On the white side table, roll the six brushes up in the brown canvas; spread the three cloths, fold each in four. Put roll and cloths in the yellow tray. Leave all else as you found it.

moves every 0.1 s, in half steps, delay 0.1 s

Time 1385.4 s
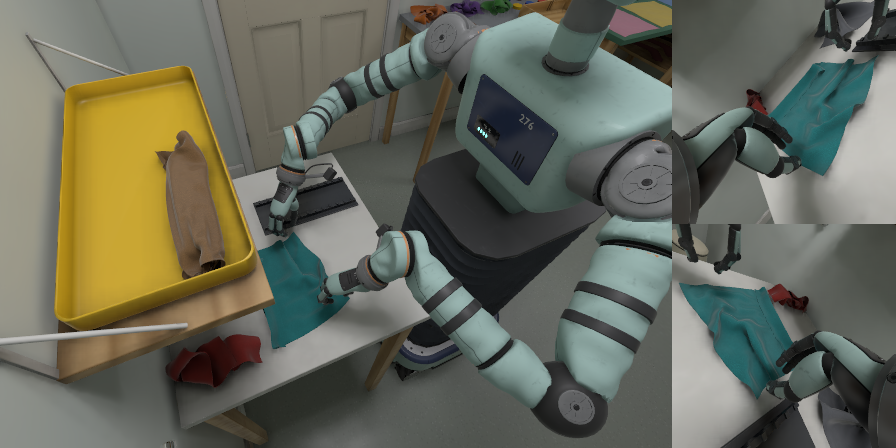C554 R477662365507600495445500417019t513525604i518556605m503557605e510631455 L507662322497600509597500524018t513474604i518445605m504443605e582622268

R506500496500470504500t499497501i500500501m500500501 L503500504498492499500t500504501
R506502496500468504500 L503502504498492499500
R505502498501466503500i500501500 L500502504500492500500
R506502496501466503500t500498500 L500502504500492500500
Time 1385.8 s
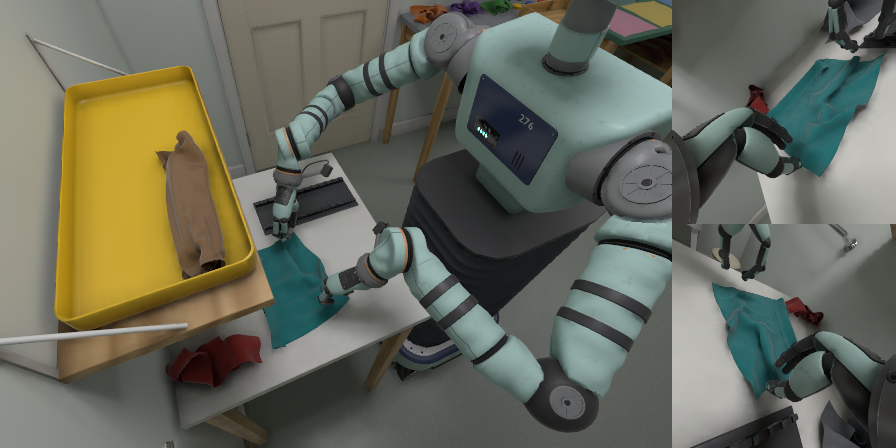C554 R478663364505600497466499406021t512523604i518556606m503556606e509630455 L507663323497600509595500530022t513478605i518443605m504443605e580624270

R506502496500466504500 L503504504498490499500
R506504496500466504500 L503504504497490501500
R506504496501466503500 L503504504497492501500
R505504498501468503500 L501504503498492499500
